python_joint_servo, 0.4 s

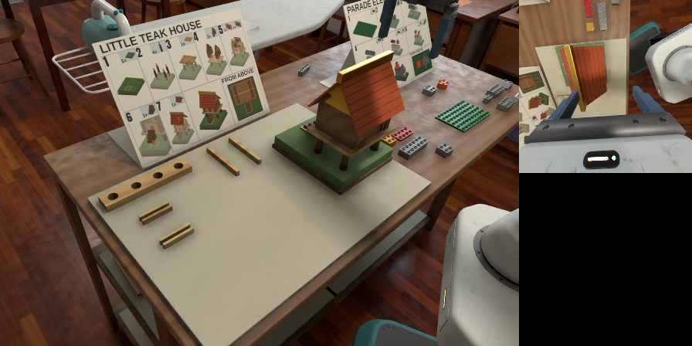R joints 30 -8 112 0 75 -94, 366 -172 355, 0 0 -100, -91 42 0, 100. Torso joints 464. Base. Camera 346 620 651, 27 -71 -66, -92 -40 5
arm.servo_j([0.515, -0.133, 1.960, 0.004, 1.312, -1.649])
arm.gripper.move(0.100)
torso.move(0.464)
base.move(0.000, 0.000, 0.000)

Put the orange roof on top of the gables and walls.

arm.servo_j([0.516, -0.143, 1.956, 0.004, 1.331, -1.650])
